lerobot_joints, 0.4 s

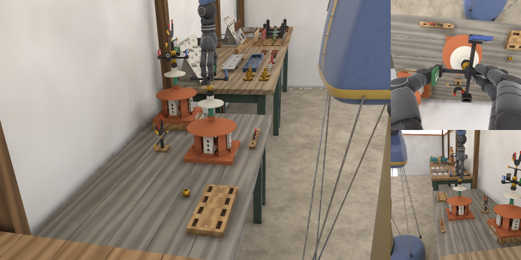R joints 114 62 -123 125 -75 3 65, 589 -387 371, -1 0 -100, 8 100 0, 88, tips 0 -58 177, 15 53 178, -15 54 178. Torso joints 842. Base. Camera 327 1248 784, 19 -91 -38, -98 -18 -6
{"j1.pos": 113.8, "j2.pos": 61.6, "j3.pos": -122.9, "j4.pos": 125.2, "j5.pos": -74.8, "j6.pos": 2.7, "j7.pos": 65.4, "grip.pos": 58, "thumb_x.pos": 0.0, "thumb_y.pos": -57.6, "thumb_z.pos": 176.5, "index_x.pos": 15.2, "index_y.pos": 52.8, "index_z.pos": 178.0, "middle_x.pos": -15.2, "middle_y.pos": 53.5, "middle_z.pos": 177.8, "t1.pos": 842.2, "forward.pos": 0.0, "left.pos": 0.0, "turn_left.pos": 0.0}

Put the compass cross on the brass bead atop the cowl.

{"j1.pos": 112.3, "j2.pos": 61.3, "j3.pos": -124.1, "j4.pos": 124.7, "j5.pos": -73.0, "j6.pos": 0.9, "j7.pos": 64.8, "grip.pos": 48, "thumb_x.pos": 0.0, "thumb_y.pos": -36.0, "thumb_z.pos": 174.6, "index_x.pos": 15.2, "index_y.pos": 36.3, "index_z.pos": 176.3, "middle_x.pos": -15.2, "middle_y.pos": 35.6, "middle_z.pos": 176.1, "t1.pos": 841.7, "forward.pos": -0.1, "left.pos": -0.1, "turn_left.pos": 0.0}
